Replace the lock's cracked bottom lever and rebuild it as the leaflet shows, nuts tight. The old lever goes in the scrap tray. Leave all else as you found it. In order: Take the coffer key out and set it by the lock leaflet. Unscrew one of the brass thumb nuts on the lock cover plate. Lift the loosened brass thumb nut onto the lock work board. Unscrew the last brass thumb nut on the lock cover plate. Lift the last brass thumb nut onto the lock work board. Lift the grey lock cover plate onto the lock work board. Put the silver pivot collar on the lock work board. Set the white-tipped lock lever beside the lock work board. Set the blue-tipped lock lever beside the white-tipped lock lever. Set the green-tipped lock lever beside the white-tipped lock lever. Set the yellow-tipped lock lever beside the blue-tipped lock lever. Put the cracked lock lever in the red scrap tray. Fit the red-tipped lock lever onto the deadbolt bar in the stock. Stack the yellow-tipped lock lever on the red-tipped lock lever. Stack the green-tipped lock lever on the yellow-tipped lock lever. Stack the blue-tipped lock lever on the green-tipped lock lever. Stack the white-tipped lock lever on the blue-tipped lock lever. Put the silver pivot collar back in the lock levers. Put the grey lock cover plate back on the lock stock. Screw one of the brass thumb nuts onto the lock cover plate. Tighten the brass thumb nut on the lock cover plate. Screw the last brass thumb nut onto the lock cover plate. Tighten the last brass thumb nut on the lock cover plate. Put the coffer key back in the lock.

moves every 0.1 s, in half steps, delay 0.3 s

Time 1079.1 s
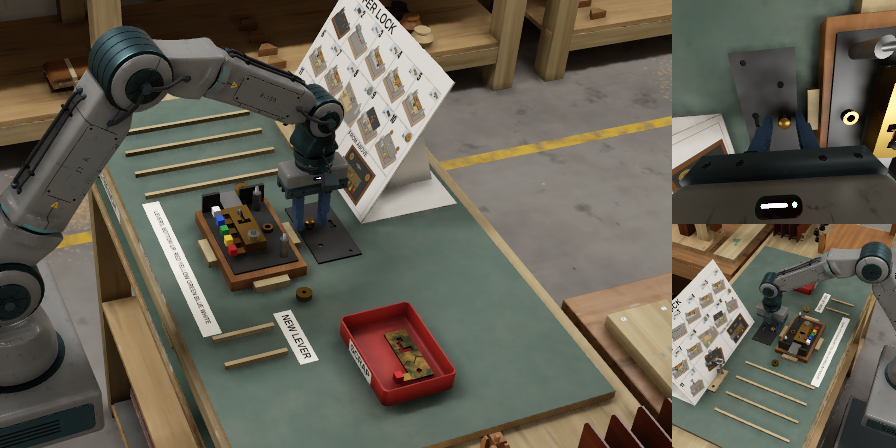C538 R511801636500600500408500461033e444702595

hold
R500500500
hold
R500492500
R500480500
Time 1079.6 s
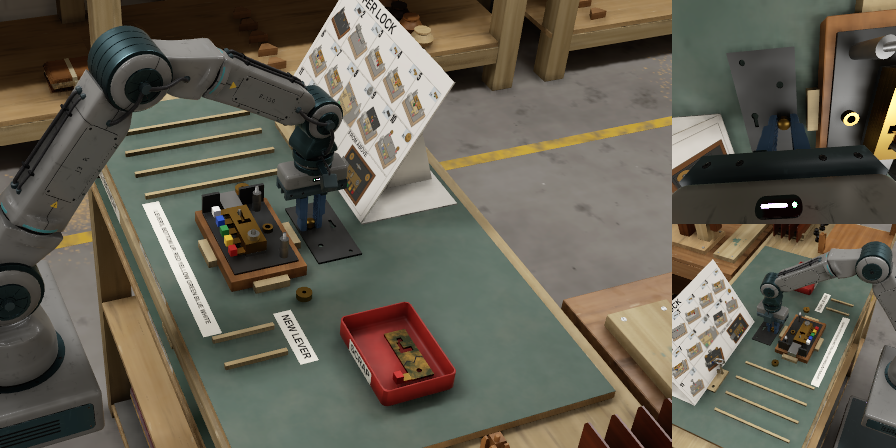C538 R511801636501600500408501461017e444702595

R500456500
R500432500499500499500
R494414497
R482414492
R463432483
R442458474
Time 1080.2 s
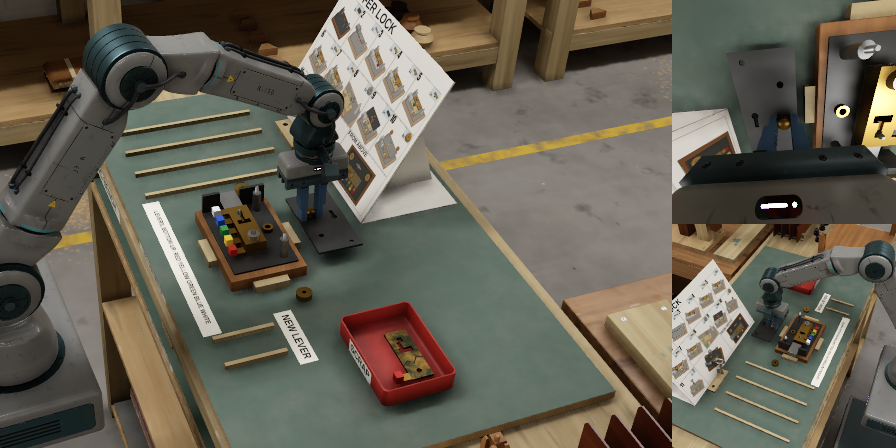C538 R511791636501600500408501461017e440699593

R422478468
R411488462
R414496462
R428498468
R450502478
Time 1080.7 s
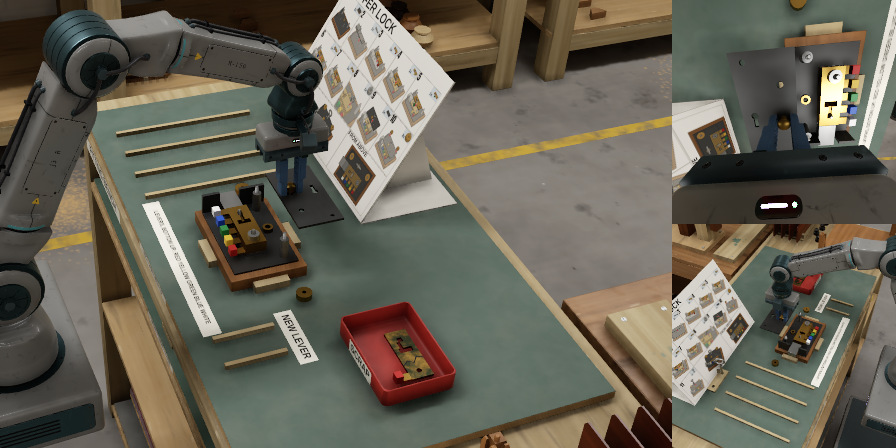C538 R500779632501600500408501461017e429692587

R469508487
R486510494
R494506497
hold
hold
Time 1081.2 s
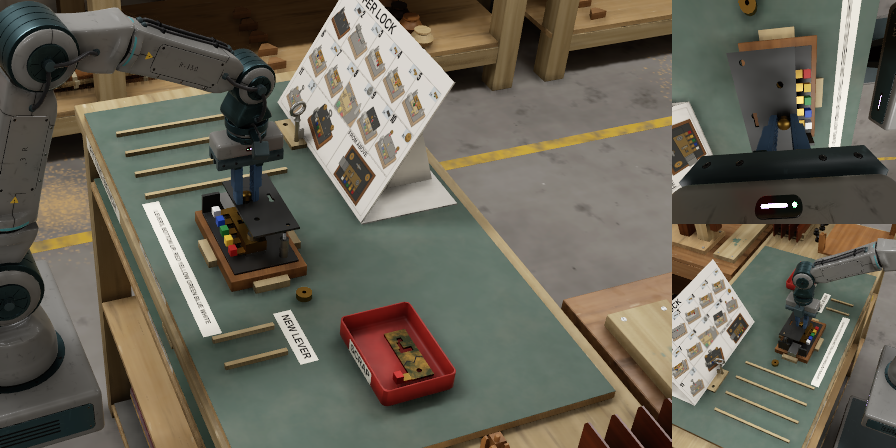C538 R484780625501600500408501461017e415687580

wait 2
R500500500499500501500
R500502500
R500504500
R500506500
R500506500
